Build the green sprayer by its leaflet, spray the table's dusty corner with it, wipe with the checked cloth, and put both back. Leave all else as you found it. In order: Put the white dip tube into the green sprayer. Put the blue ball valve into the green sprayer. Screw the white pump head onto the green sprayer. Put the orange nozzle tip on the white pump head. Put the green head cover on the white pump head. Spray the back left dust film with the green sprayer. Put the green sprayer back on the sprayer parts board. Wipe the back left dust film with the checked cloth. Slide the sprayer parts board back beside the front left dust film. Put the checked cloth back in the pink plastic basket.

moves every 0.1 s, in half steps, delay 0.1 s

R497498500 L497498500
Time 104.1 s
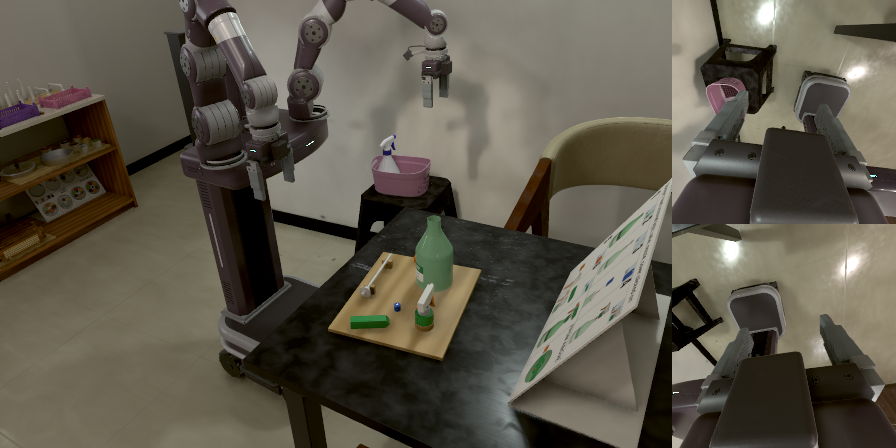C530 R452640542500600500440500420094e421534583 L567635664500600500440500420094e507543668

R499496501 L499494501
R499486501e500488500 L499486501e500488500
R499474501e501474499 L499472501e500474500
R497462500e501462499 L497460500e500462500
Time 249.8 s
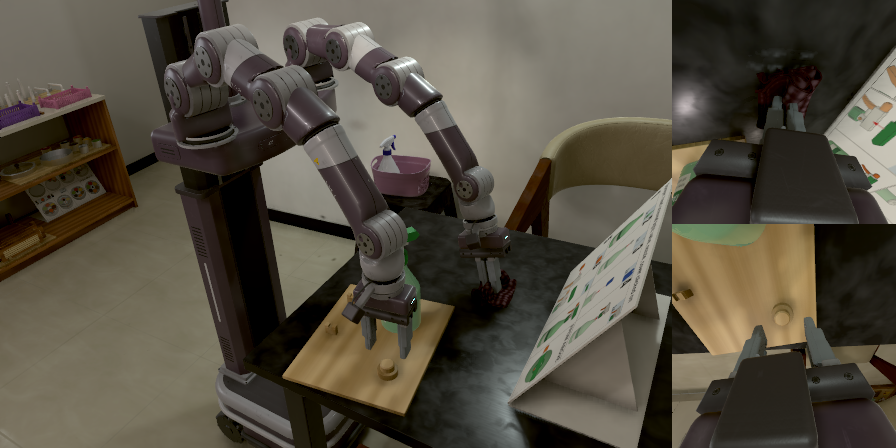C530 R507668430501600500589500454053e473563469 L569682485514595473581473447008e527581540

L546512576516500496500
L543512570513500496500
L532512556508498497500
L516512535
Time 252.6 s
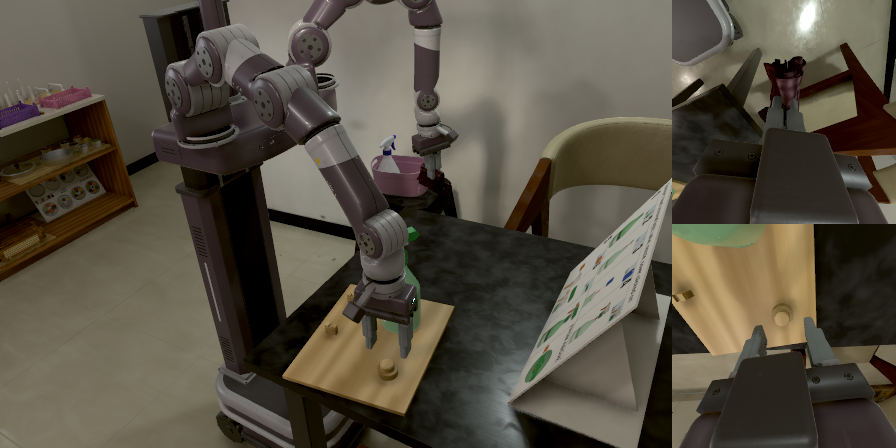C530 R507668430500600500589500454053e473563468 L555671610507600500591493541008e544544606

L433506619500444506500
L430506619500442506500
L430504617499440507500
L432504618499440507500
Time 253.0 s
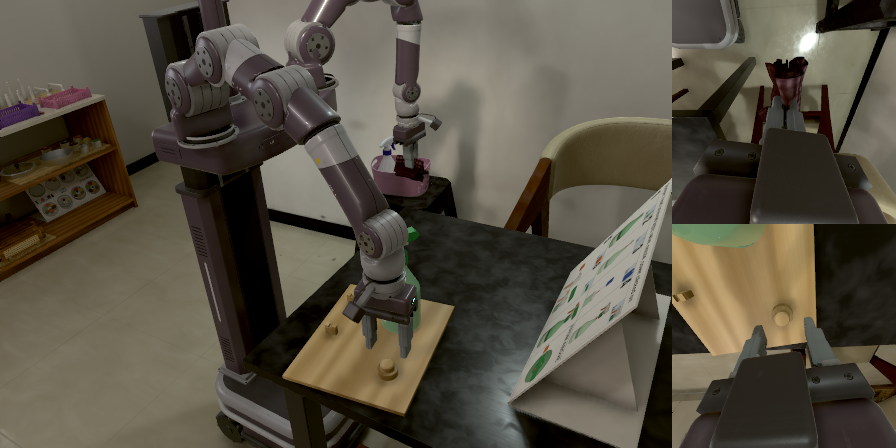C530 R507668430500600500589500454053e473563468 L541672635502600501568498574008e537545629

L435504610497444506500
L457502567500464503500
L482500521
L496500499
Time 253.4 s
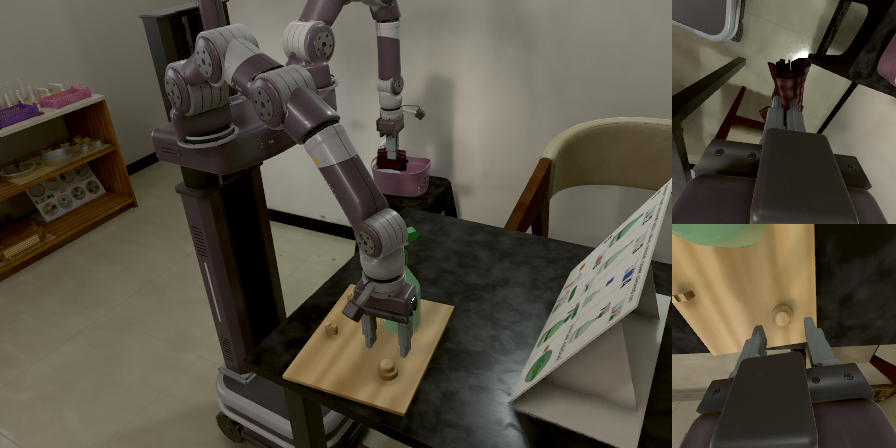C530 R507668430500600500589500454053e473563468 L531673653499600499542501591008e525546647

hold
hold
hold
hold
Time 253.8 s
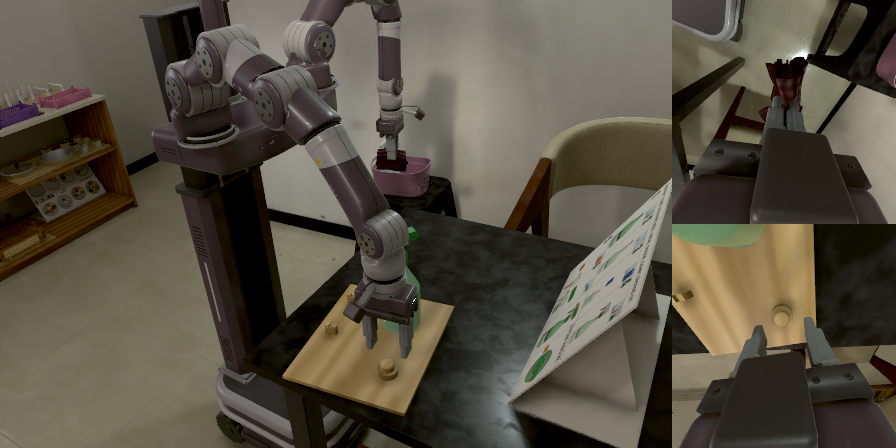C530 R507668430500600500589500454053e474563468 L531673653499600500542501591008e526546648

hold
hold
hold
hold
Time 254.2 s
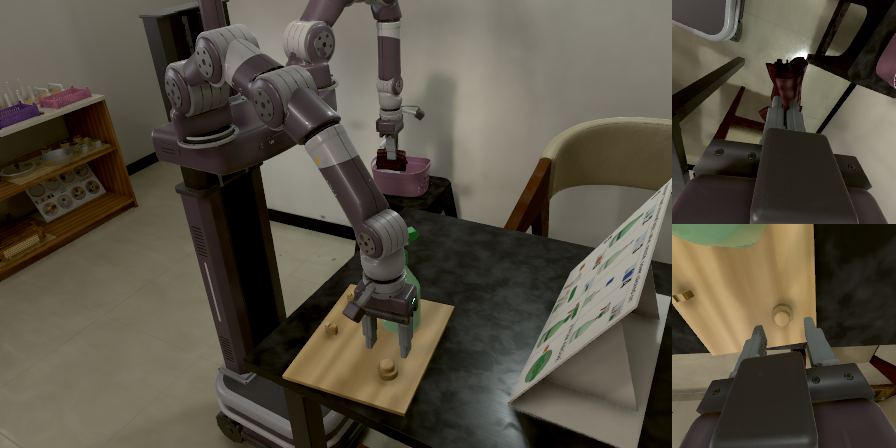C530 R507668430500600500589500454053e474563468 L531673653499600500541501591008e526546648

hold
hold
hold
R496520499 Le506500506
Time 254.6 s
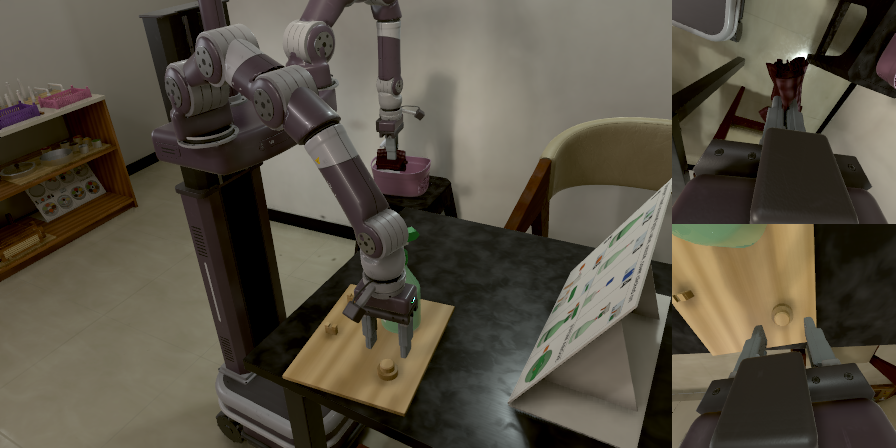C530 R507668430500600500589500454053e474563468 L531673653499600500541501591008e526546648

R494540500
R494548500
R494546500
R496542499500500500500
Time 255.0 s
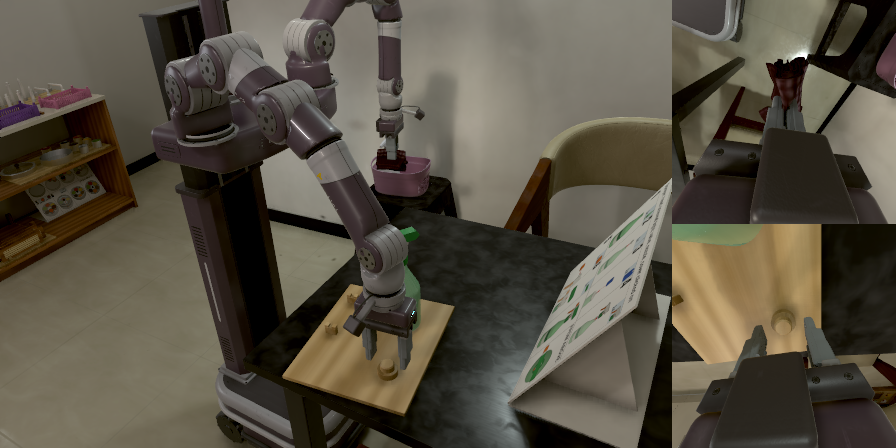C530 R507676430500600500589500454053e474569468 L531673653499600500541501591008e527546649

R497536500
R499522501
hold
hold
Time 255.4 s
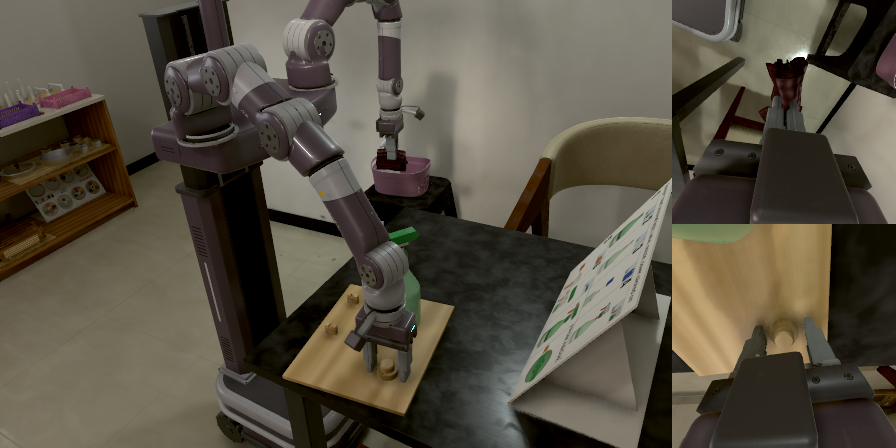C530 R507682430500600500589500454053e474576468 L531673653499600500541501591008e527546649

hold
hold
R499500499500500500460
R499500499500500500460
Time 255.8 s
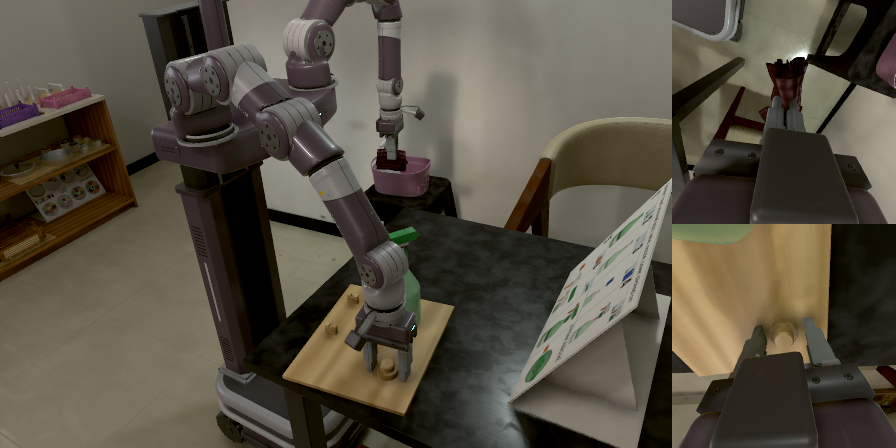C530 R507682430500600500589500454053e474576468 L531673653499600500541501591008e527546649

R497498500500500500460
R497498500501498501490
R497498500500498500490
R497498500500498500490
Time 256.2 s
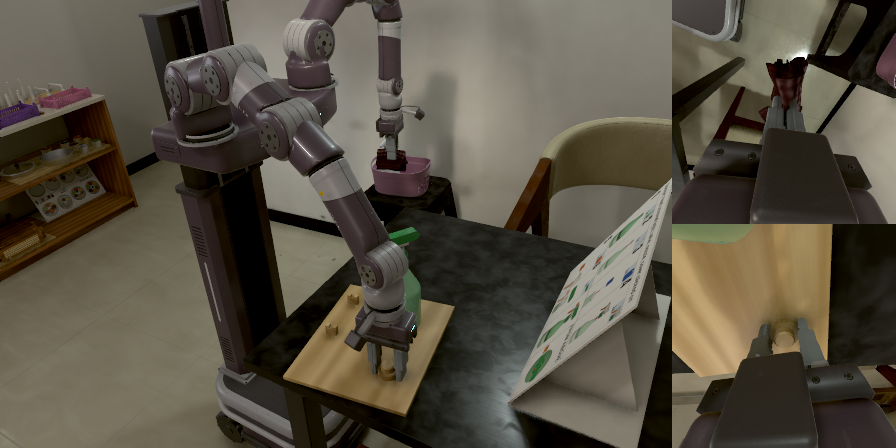C530 R507682430500600500589500454037e474576468 L531673653499600500541501591008e527546649

hold
hold
hold
hold
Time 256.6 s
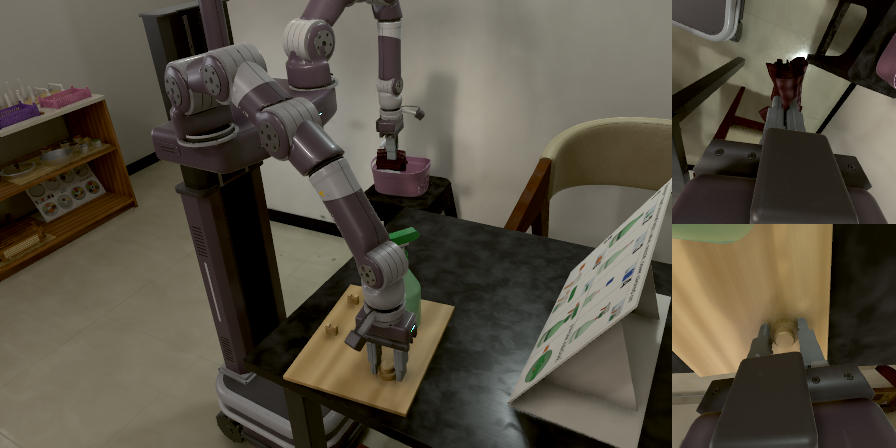C530 R507682430500600500589500454037e474576468 L531673653499600500541501591008e527546649

R507498513
R517498528
R533498552
R545498569
